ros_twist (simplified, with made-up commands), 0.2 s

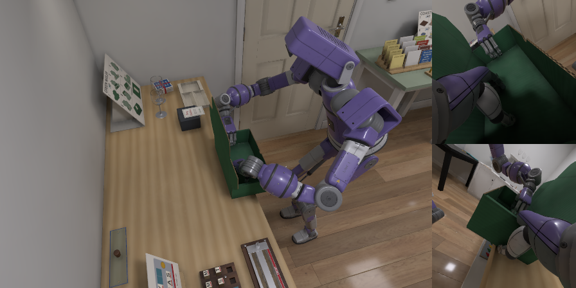R 465 -164 816, 2 25 -97, 4 97 25, 6, tips 16 36 122, 21 56 125, 4 58 124, -12 60 121. L 487 62 817, 1 -1 -100, -10 100 -1, 67, tips 15 -5 124, 21 -87 125, 4 -87 125, -13 -88 122. Base. Camera 781 787 1820, -17 -68 -71, -97 26 -2

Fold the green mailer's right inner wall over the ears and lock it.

right_twist: {linear: {x: 0.008, y: 0.000, z: 0.048}, angular: {x: -0.02, y: -0.01, z: -0.01}}
right_gripper: {position: 0.000}
right_thumb: {thumb_x: 0.009, thumb_y: 0.059, thumb_z: -0.028}
right_index: {index_x: -0.003, index_y: -0.038, index_z: -0.019}
right_middle: {middle_x: 0.000, middle_y: -0.017, middle_z: -0.008}
right_ring: {ring_x: 0.000, ring_y: -0.006, ring_z: 0.000}
left_twist: {linear: {x: 0.002, y: -0.005, z: 0.029}, angular: {x: -0.02, y: -0.21, z: -0.05}}
left_gripper: {position: 0.063}
left_thumb: {thumb_x: 0.000, thumb_y: 0.000, thumb_z: 0.000}
left_index: {index_x: 0.000, index_y: 0.000, index_z: 0.000}
left_middle: {middle_x: 0.000, middle_y: 0.000, middle_z: 0.000}
left_ring: {ring_x: 0.000, ring_y: 0.000, ring_z: 0.000}
cmd_vel: {linear: {x: 0.000, y: 0.000}, angular: {z: 0.00}}
